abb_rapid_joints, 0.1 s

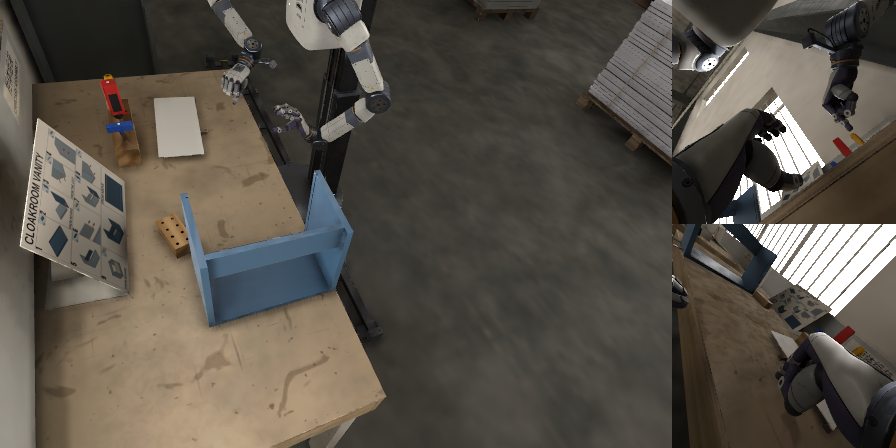R joints 66 29 -126 122 -32 -59 103, 369 39 915, 32 34 -88, 62 63 47, 0, tips 21 44 80, 17 46 124, 6 43 74, -10 40 66, -22 39 60. L joints -36 10 -23 77 11 93 -27, 240 152 891, 100 3 6, 6 13 -99, 72, tips 15 -5 125, 21 -91 126, 4 -92 126, -13 -91 122, -27 -88 109. Torso joints 816. Base. Camera 729 1379 1888, -38 -52 -76, -90 41 16
T_ROB_R: MoveAbsJ [65.5,29.1,-126.1,122.1,-31.7,-58.5,103.4], vmax, fine, tool0;
T_ROB_R: g_MoveTo 0.0;
T_ROB_R: Set_thumb [21.5,43.9,80.4];
T_ROB_R: Set_index [17.4,46.3,124.0];
T_ROB_R: Set_middle [5.9,43.5,74.1];
T_ROB_R: Set_ring [-10.0,39.8,66.4];
T_ROB_R: Set_little [-22.1,39.0,60.0];
T_ROB_L: MoveAbsJ [-36.0,10.0,-22.8,76.9,11.5,92.8,-26.7], vmax, fine, tool0;
T_ROB_L: g_MoveTo 71.6;
T_ROB_L: Set_thumb [15.1,-4.6,124.6];
T_ROB_L: Set_index [21.1,-90.8,125.7];
T_ROB_L: Set_middle [4.2,-91.7,125.6];
T_ROB_L: Set_ring [-12.5,-91.4,121.7];
T_ROB_L: Set_little [-27.2,-88.4,109.4];
Set_torso [816.3];
Set_base [0.0,0.0,0.0];

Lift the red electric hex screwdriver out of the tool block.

T_ROB_R: MoveAbsJ [65.6,29.3,-126.1,122.4,-31.7,-58.5,103.4], vmax, fine, tool0;
T_ROB_R: Set_thumb [21.4,44.1,80.4];
T_ROB_R: Set_index [16.8,48.5,124.5];
T_ROB_R: Set_middle [5.9,43.4,74.8];
T_ROB_R: Set_ring [-9.9,39.8,66.7];
T_ROB_R: Set_little [-21.9,38.7,60.1];
T_ROB_L: MoveAbsJ [-37.7,14.8,-22.3,90.8,11.2,78.2,-35.7], vmax, fine, tool0;
T_ROB_L: g_MoveTo 67.5;
T_ROB_L: Set_thumb [15.1,-7.0,124.7];
T_ROB_L: Set_index [21.1,-89.6,125.7];
T_ROB_L: Set_middle [4.2,-90.0,125.6];
T_ROB_L: Set_ring [-12.5,-87.8,121.6];
T_ROB_L: Set_little [-27.6,-90.4,108.9];
Set_torso [814.9];
Set_base [-0.1,0.2,0.0];
